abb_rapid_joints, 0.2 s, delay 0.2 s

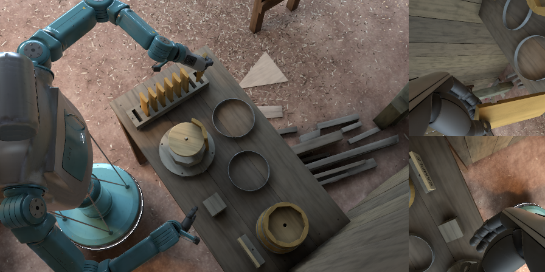R joints 29 40 -21 104 60 -86 156, 505 -230 231, 55 72 -42, -26 -33 -91, 29, tips 15 24 124, 21 69 125, 4 69 125. L joints 78 54 -78 106 36 -69 8, 576 320 328, 34 59 -74, -82 56 7, 11, tips 15 -34 125, 21 -59 126, 4 -60 126. Torso joints 427. Base. Camera 498 -487 1683, 4 35 -94, 100 -8 2
T_ROB_R: MoveAbsJ [28.7,40.1,-20.7,104.1,60.4,-86.0,156.0], vmax, fine, tool0;
T_ROB_R: g_MoveTo 29.5;
T_ROB_R: Set_thumb [15.1,24.3,124.1];
T_ROB_R: Set_index [21.3,68.8,125.3];
T_ROB_R: Set_middle [4.1,68.7,125.0];
T_ROB_L: MoveAbsJ [78.3,54.3,-77.9,105.7,35.8,-68.9,7.8], vmax, fine, tool0;
T_ROB_L: g_MoveTo 10.7;
T_ROB_L: Set_thumb [15.1,-33.8,124.6];
T_ROB_L: Set_index [20.7,-59.4,125.9];
T_ROB_L: Set_middle [3.7,-59.6,125.9];
Set_torso [426.7];
Set_base [0.0,0.0,0.0];

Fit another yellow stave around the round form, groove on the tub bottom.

T_ROB_R: g_MoveTo 29.6;
T_ROB_R: Set_thumb [15.1,23.8,124.6];
T_ROB_R: Set_index [21.6,69.3,125.2];
T_ROB_R: Set_middle [4.1,68.6,124.9];
T_ROB_L: MoveAbsJ [76.6,59.8,-78.7,111.1,42.2,-55.3,-5.1], vmax, fine, tool0;
T_ROB_L: g_MoveTo 0.0;
T_ROB_L: Set_thumb [16.3,-51.4,118.7];
T_ROB_L: Set_index [20.2,-47.3,121.8];
T_ROB_L: Set_middle [4.1,-54.4,123.3];
